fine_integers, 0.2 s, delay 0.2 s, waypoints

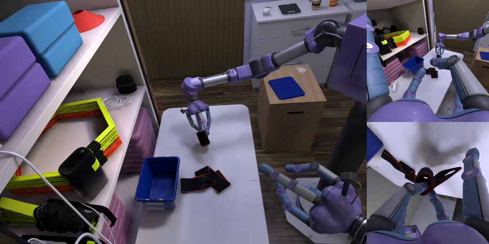R 583 -527 116, 16 62 -76, -95 30 4, 4, tips 0 -12 181, 123 0 175, -1 12 181, -116 0 177. L 717 98 535, 0 -98 -19, -79 -12 60, 24, tips 0 22 179, 146 0 157, 0 -22 179, -146 0 157. Camera 1078 303 1140, -30 -66 -69, -83 54 -15
58336,-52745,11572,-14826,20611,5929,411,0,-1190,18095,12275,33,17488,-149,1181,18079,-11554,-19,17687,71726,9787,53462,16290,-7945,6562,2395,0,2154,17881,14610,-16,15729,-9,-2201,17894,-14591,-28,15715

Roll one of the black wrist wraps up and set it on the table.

57999,-52626,9697,-16923,18562,5013,0,0,98,17403,12881,32,17055,-23,-493,17116,-11567,-19,17643,71724,9737,53458,16289,-7945,6562,2389,0,2152,17884,14677,-17,15739,2,-2189,17896,-14596,-31,15709
